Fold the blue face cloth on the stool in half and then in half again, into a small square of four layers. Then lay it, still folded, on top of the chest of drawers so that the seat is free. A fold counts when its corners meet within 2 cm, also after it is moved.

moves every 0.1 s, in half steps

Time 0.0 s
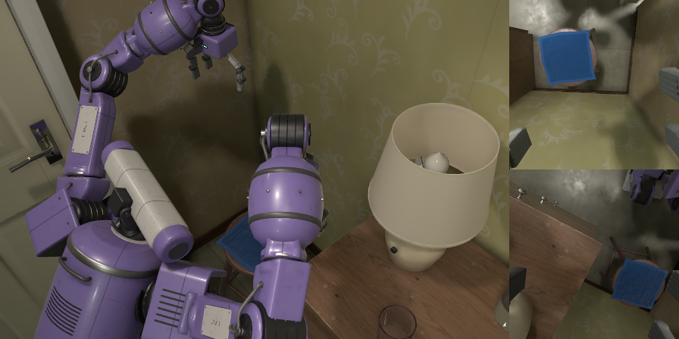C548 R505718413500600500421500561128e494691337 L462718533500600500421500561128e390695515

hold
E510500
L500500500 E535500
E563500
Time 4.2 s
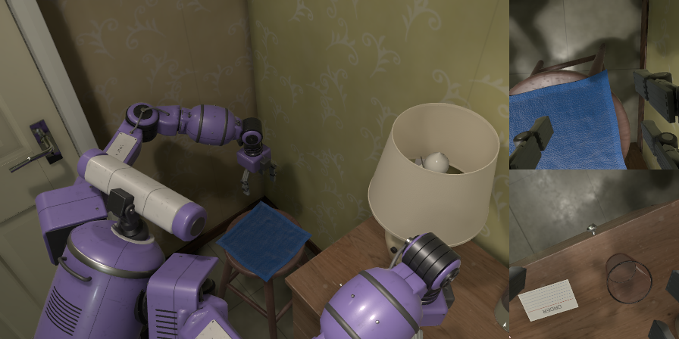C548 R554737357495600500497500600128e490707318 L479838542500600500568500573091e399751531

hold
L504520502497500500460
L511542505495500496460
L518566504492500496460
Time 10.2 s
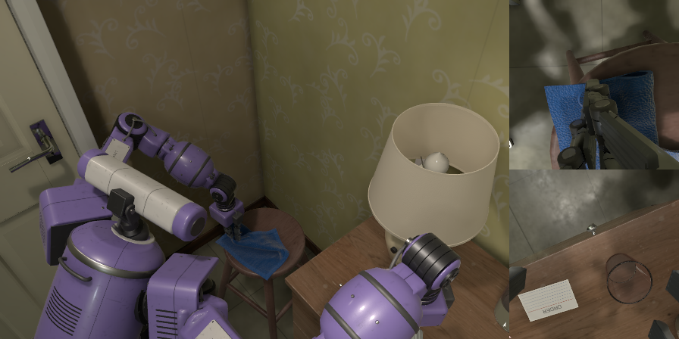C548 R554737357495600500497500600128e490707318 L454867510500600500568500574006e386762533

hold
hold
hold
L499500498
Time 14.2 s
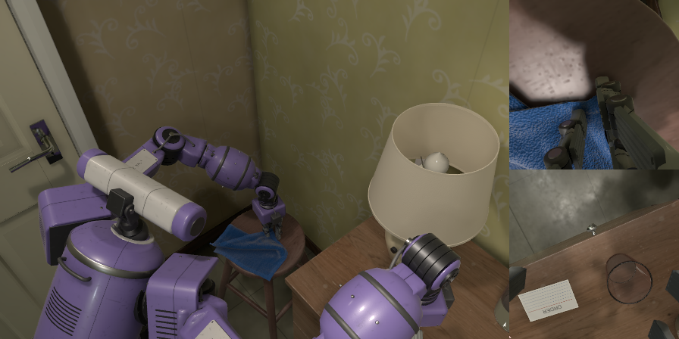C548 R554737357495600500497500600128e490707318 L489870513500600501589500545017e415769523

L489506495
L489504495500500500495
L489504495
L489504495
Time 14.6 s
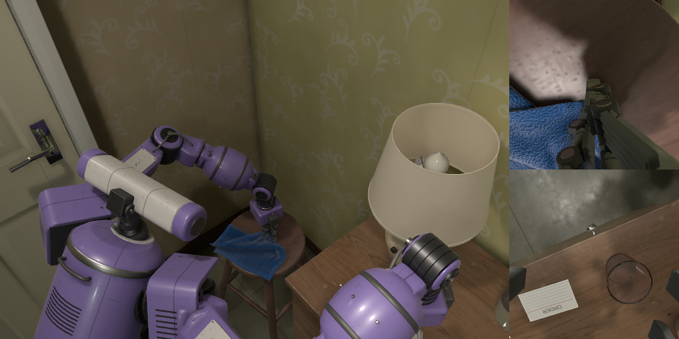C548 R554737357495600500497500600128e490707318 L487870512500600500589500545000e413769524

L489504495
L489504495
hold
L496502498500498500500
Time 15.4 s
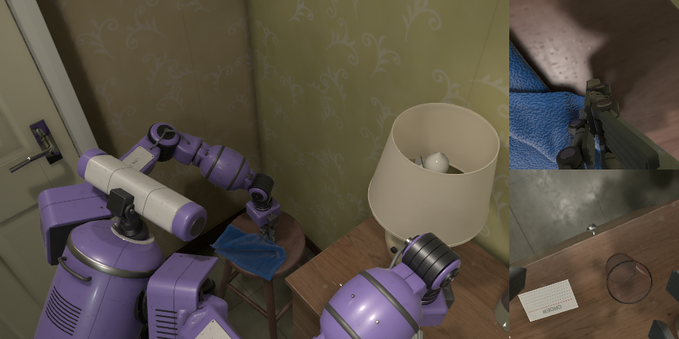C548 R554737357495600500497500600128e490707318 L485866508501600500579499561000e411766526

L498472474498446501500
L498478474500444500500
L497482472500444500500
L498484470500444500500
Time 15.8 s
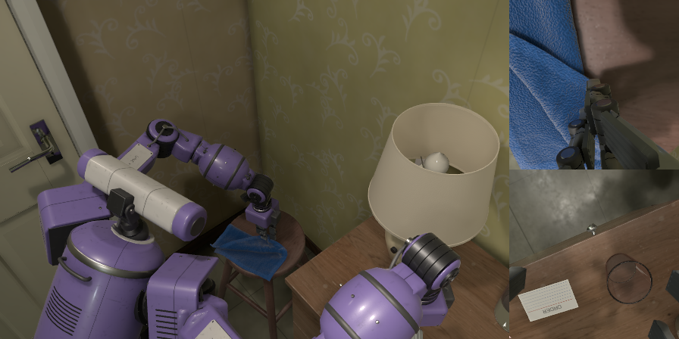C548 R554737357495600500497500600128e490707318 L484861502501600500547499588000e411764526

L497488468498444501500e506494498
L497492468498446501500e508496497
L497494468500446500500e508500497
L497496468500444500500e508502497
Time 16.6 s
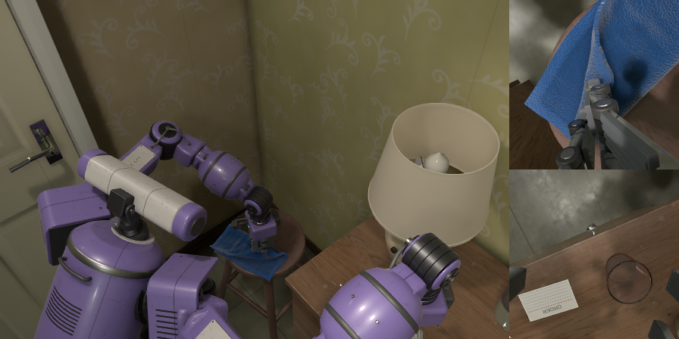C548 R554737357495600500497500600128e490707318 L483859488500600500464500593000e414765525

L496512461500444500500e511514492
L495514462500446500500e513514491
L496522464500448500500e512522489
L496528464500452500500
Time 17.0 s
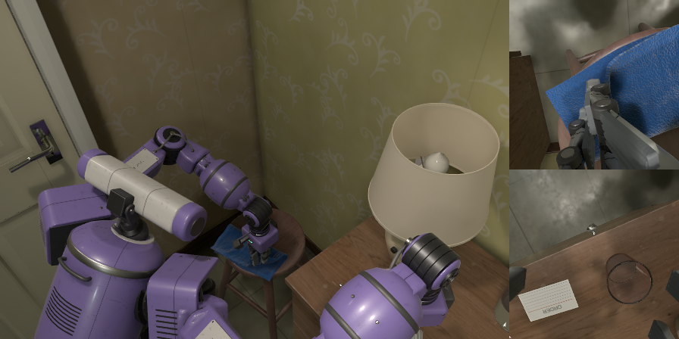C548 R554737357495600500497500600128e490707318 L482862479500600500429500571000e417769522

L497528472500464500500
L499522481500480500500
L499512491500490500500
hold
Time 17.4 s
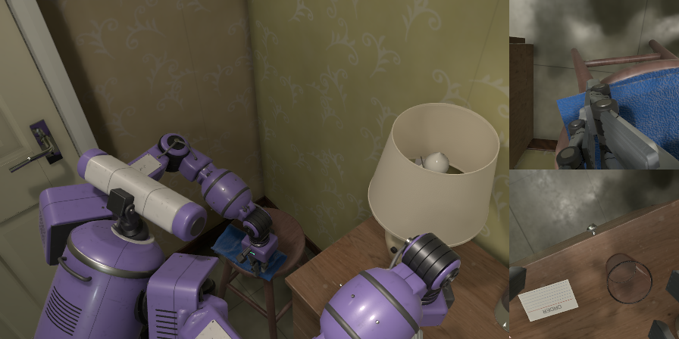C548 R554737357495600500497500600128e490707318 L481867475500600501417499556000e418774521

hold
L500500500499502498536
hold
L500500500500500500500
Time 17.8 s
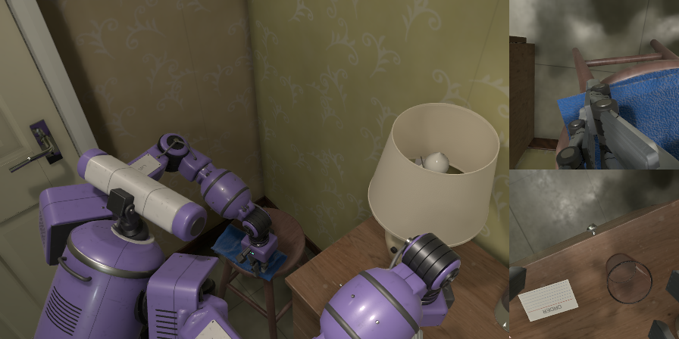C548 R554737357495600500497500600128e490707318 L481867475501600500418500557000e418774521

hold
hold
hold
hold
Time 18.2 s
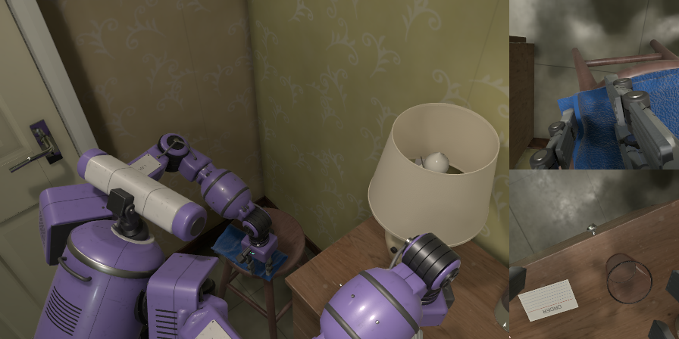C548 R554737357495600500497500600128e490707318 L481867475500600500417500556036e418774521

hold
L502500499
L511498492498500497500
L523498484494500492500
L535494477492500489500
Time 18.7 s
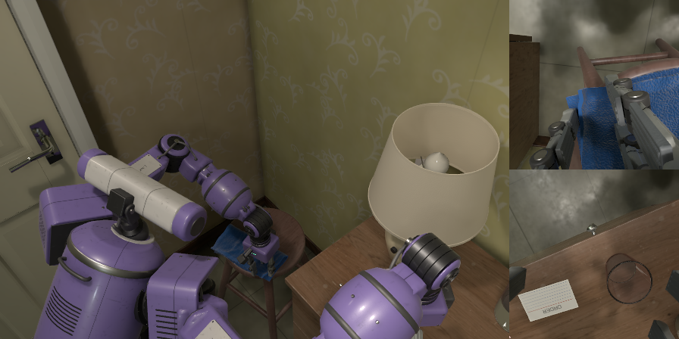C548 R554737357495600500497500600128e490707318 L484867473503600498417504556036e418775520

L540488473491500487508e509500496
L526468481494500492500
L506452498498500497514
L482462526500500500500
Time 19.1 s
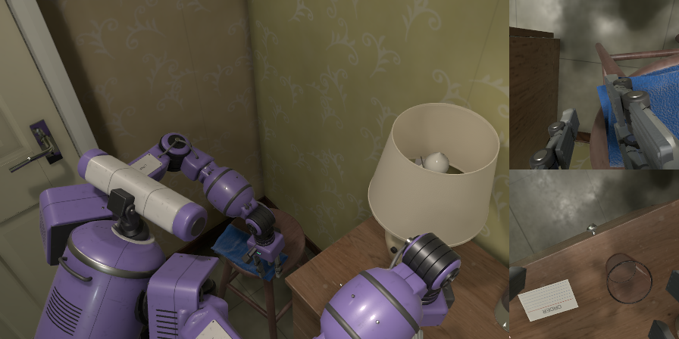C548 R554737357495600500497500600128e490707318 L489860469509599494418511556036e419772521

L460484551504500505519
L444504570506498508500e449482529
L437514577504498509504e444484528
L437518577504498509500e443488524
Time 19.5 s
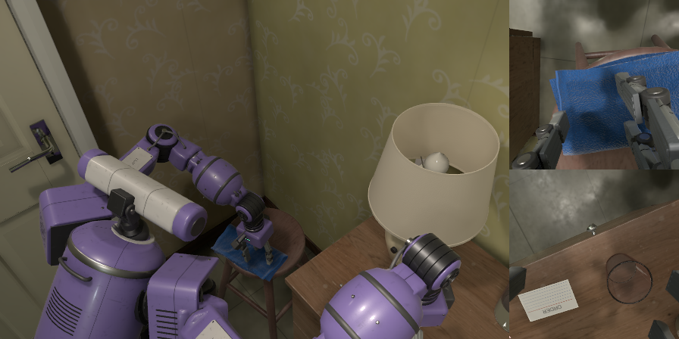C548 R554737357495600500497500600128e490707318 L478859483505600497417506556060e408768527

L443522571506498508500e451492518
L461530548505500506500
L483534525
L499534513501502502500
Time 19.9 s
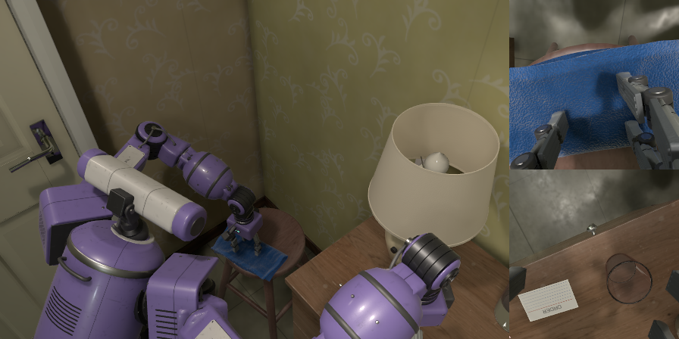C548 R554737357495600500497500600128e490707318 L470865494500600500417501555060e401769529

L507530510501504502500
L522518516500506500500
L533508528500510500500
L539508533502512499500
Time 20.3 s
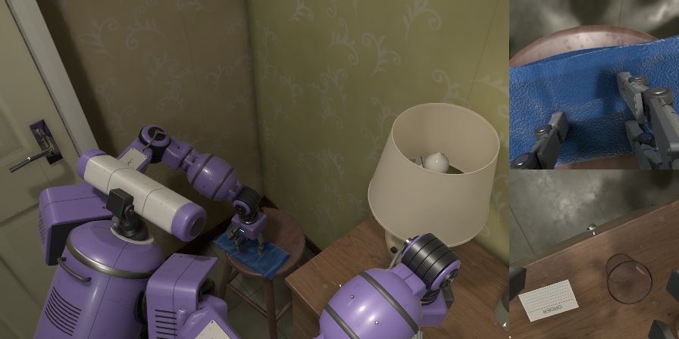C548 R554737357495600500497500600128e490707318 L474869498500600500420500559060e404771528

L540506535502512499500
L539504536500512500500e524498492
L535498531500512500504e521494492
L520478525500508497500e506486501
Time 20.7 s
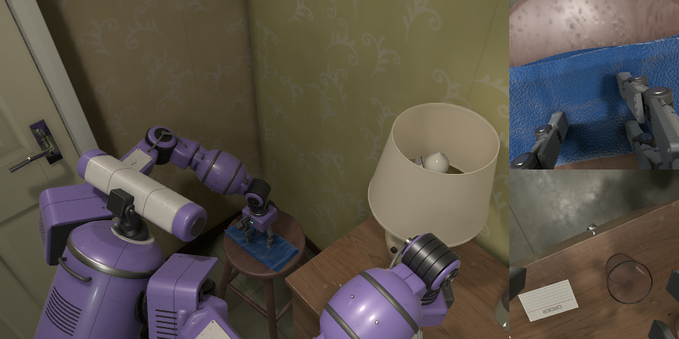C548 R554737357495600500497500600128e490707318 L482868505499600500425499567060e409771526

L503456518500504497513e487472509
L477440516498502497500e465462520
L458432523496500495524
L439432529496500495500
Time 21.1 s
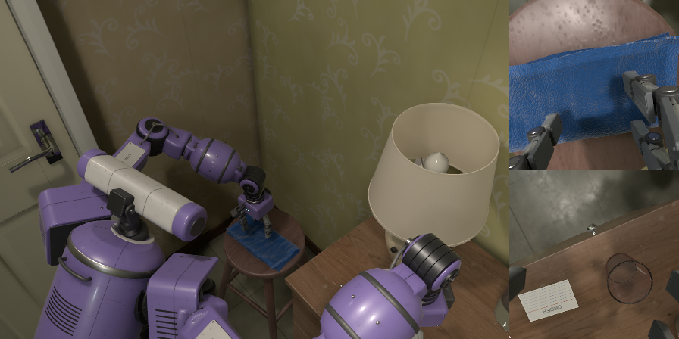C548 R554737357495600500497500600128e490707318 L477857510502600499427502568080e401763530

L435432530495500496510
L443444524495500496500
L457460519496500498500
L477480509497500500500
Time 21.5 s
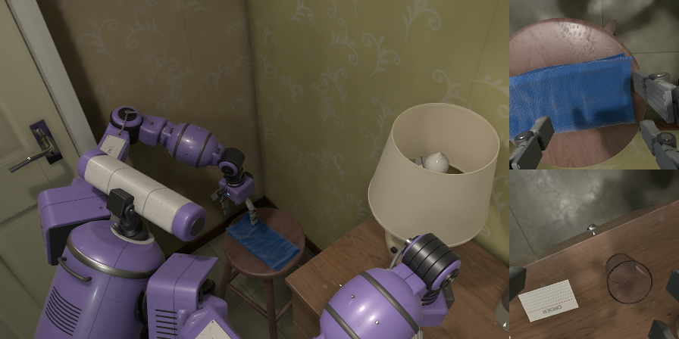C548 R554737357495600500497500600128e490707318 L465844515505600496427507568090e384755534

hold
hold
hold
L511506487500502500460
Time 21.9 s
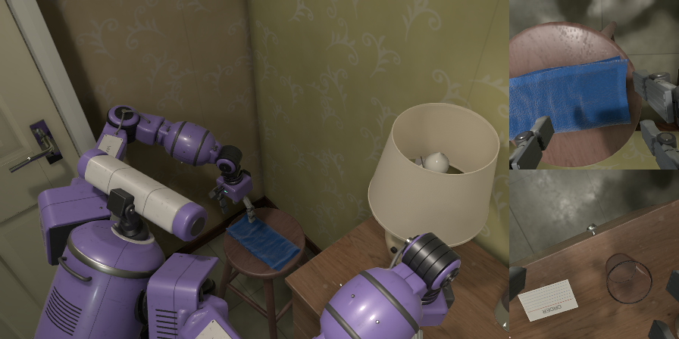C548 R554737358495600500497500600128e490707318 L464843515505600495427507568090e383755534

L524512472501502502460e532504497
L537520456501502502460e551510492
L549524445501504502500e565518488
L553526440501504502460e572524483
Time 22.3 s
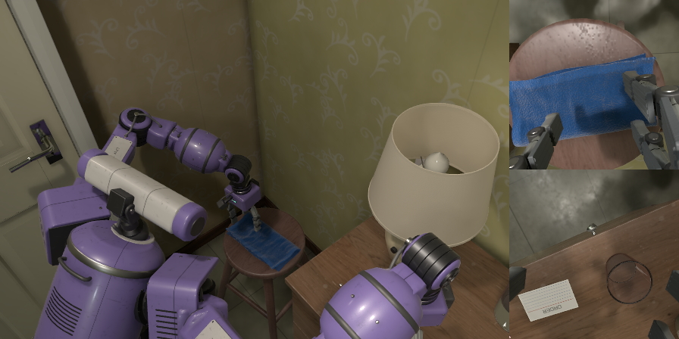C548 R554737357495600500497500600128e490707318 L472847506504600496428506569062e394758532

L551526438503504500468e571524478
L552526438503504500500e573524474
L552526438501504502500e571524471
L551526438501506502500e568526468
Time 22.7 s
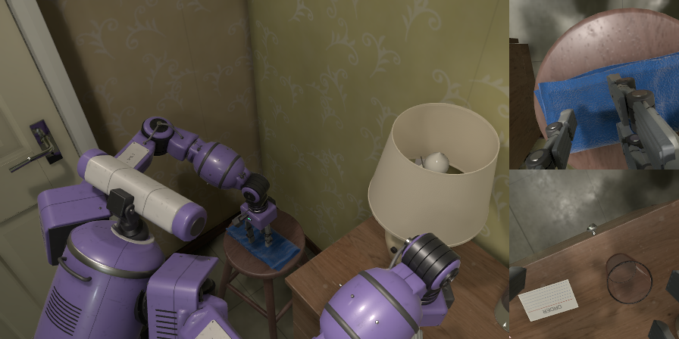C548 R554737357495600500497500600128e490707318 L484853493502600497430504572033e410763527

L551528441e561526465
L542534450502504499500e554526466
L533538461
L518544477
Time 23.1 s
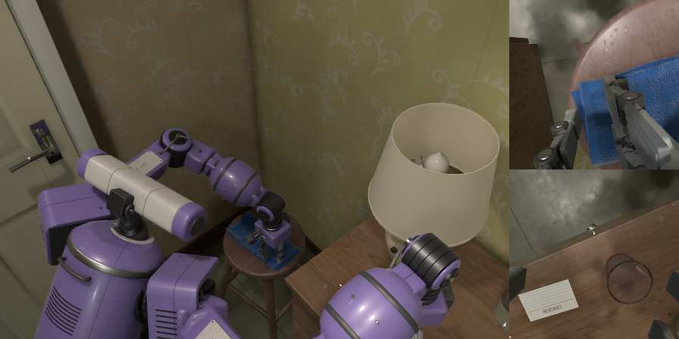C548 R554737357495600500497500600128e490707318 L493861481502600498433503574030e422769519

L507546493
L500536500500500500500
L500520500
hold
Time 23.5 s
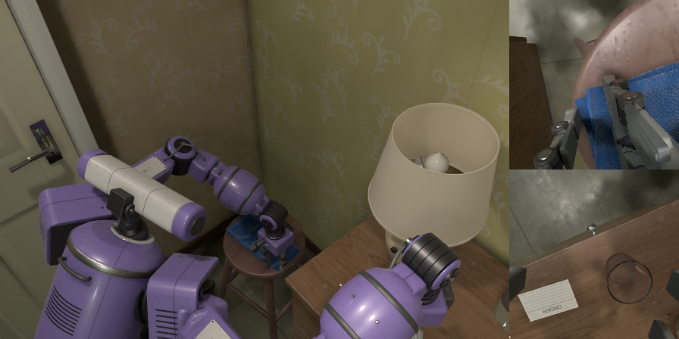C548 R554737357495600500497500600128e490707318 L494868480501600498433502574030e424774517

hold
hold
L500502500500500500492
hold
L498502501
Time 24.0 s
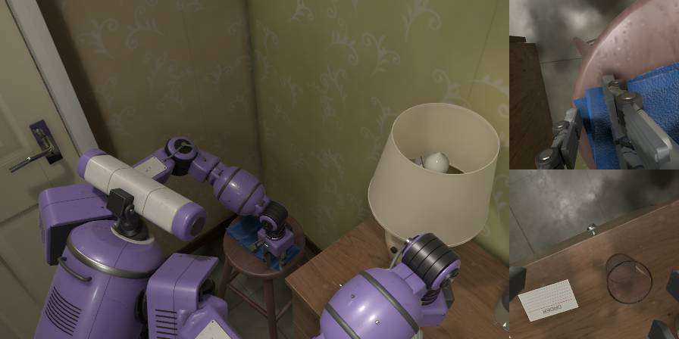C548 R554737357495600500497500600128e490707318 L494868480501600499433502574023e424774517

hold
L498502501499500498490
L497502502499500498490
L495502504500500500493
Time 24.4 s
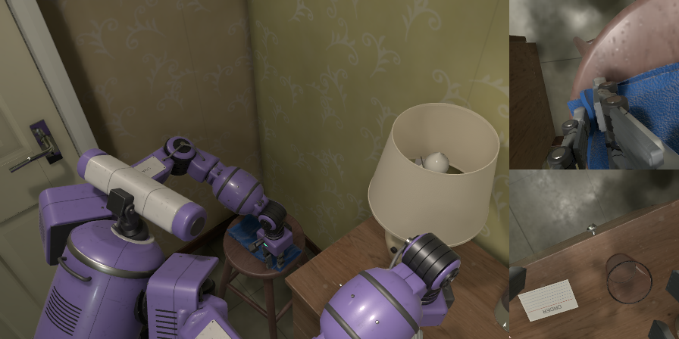C548 R554737357495600500497500600128e490707318 L494869481502600498433503574010e423774517

L495502506
L495502506498500501495
L495502506
L495502506
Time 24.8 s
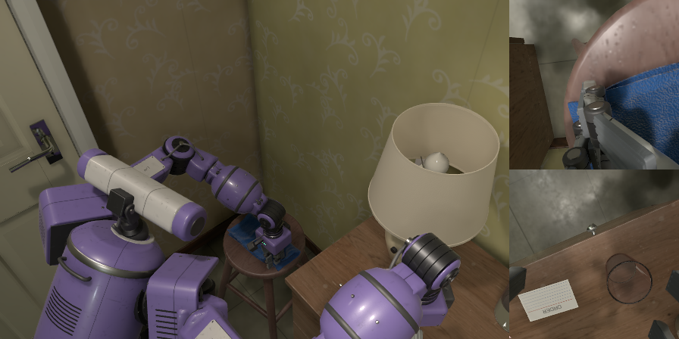C548 R554737357495600500497500600128e490707318 L493869482502600498433503574000e422774518

L495502506
L495502506
hold
L501500502
